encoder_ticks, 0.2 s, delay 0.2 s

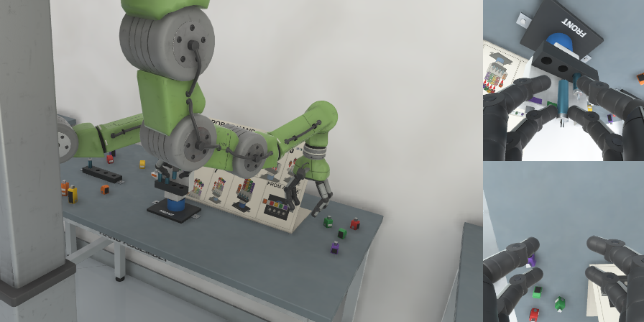R joints 11 11 47 44 135 127 31, 570 -297 920, 0 0 -100, -4 100 0, 48, tips 19 -32 146, 18 32 147, -18 32 147, -18 -32 146. L joints -27 -25 62 66 4 -108 7, 512 117 929, 43 35 -83, -62 78 1, 25, tips 18 21 147, 18 -21 147, -18 -14 148, -18 12 147. Torso joints 783. Base. Camera -464 -655 1442, 82 45 -35, 51 -85 9
2178,2168,2586,2548,3580,3495,2400,48,19,-32,146,18,32,147,-18,32,147,-18,-32,146,1736,1763,2753,2804,2093,822,2128,25,18,21,147,18,-21,147,-18,-14,148,-18,12,147,783,0,0,2048

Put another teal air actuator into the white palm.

2178,2168,2586,2549,3581,3496,2400,48,18,-31,147,18,32,147,-18,32,147,-18,-31,146,1737,1760,2732,2803,2073,864,2112,26,18,21,147,18,-20,147,-19,-9,146,-18,8,145,783,0,0,2048
